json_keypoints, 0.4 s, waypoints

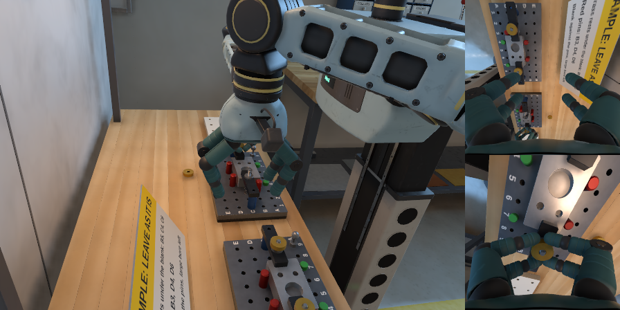R 312 -111 69, 0 0 -100, 93 36 0, 4, tips 19 -10 108, 19 10 108, -19 7 108, -19 -7 108. L 403 300 251, 0 0 -100, 100 -1 0, 64, tips 19 40 124, 19 -39 124, -19 -40 124, -19 40 124. Base. Camera 513 667 516, -20 -84 -50, -98 18 9
{"right": {"points": [312.3, -110.9, 189.0, 300.9, -115.6, 69.0, 323.1, -107.0, 69.0], "thumb": [18.6, -10.3, 108.3], "index": [18.6, 9.7, 108.3], "middle": [-18.6, 6.7, 108.0], "ring": [-18.6, -6.8, 108.2]}, "left": {"points": [402.7, 299.9, 371.1, 444.4, 299.4, 251.1, 360.8, 300.3, 251.2], "thumb": [18.7, 40.3, 123.9], "index": [18.6, -39.5, 124.1], "middle": [-18.6, -39.5, 123.7], "ring": [-18.6, 39.9, 124.0]}, "base": [0.0, 0.0, 0.000]}

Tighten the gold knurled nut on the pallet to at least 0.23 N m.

{"right": {"points": [312.4, -111.2, 189.2, 305.4, -104.0, 69.2, 319.6, -118.1, 69.2], "thumb": [18.6, -3.8, 103.4], "index": [18.6, -0.6, 101.1], "middle": [-18.6, -2.1, 100.5], "ring": [-18.6, 2.5, 100.3]}, "left": {"points": [402.9, 300.2, 371.0, 444.7, 299.8, 251.0, 361.0, 300.7, 251.0], "thumb": [18.7, 40.5, 123.9], "middle": [-18.6, -39.3, 123.5], "ring": [-18.6, 40.2, 124.1]}, "base": [0.1, -0.1, 0.000]}
